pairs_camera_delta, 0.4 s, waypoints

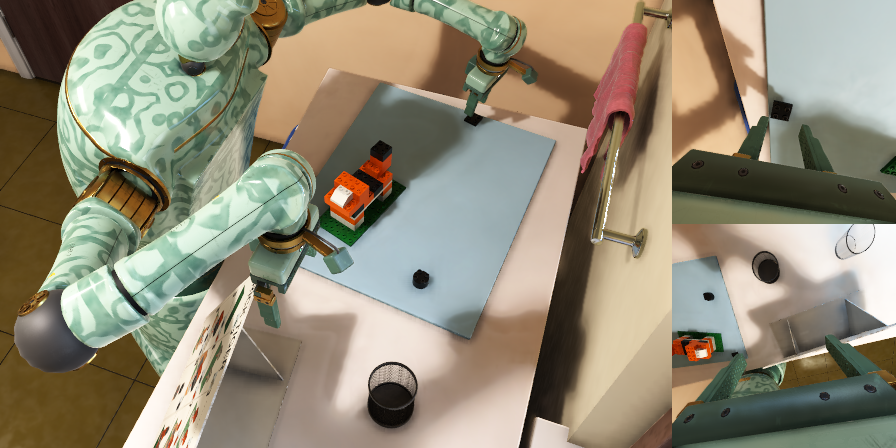R -61 81 945, 2 58 82, -38 76 -53, 110. L 316 -271 1552, -8 52 85, -62 64 -45, 44. Base. Camera 1868, -2 -58 -82

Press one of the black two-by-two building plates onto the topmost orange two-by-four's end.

R: position x=+0 y=+0 z=+0 | L: position x=+5 y=+4 z=+10 rotation rx=+0.2 ry=+0.5 rz=-0.2 | base forward=+0 left=+0 turn_left=+0.0
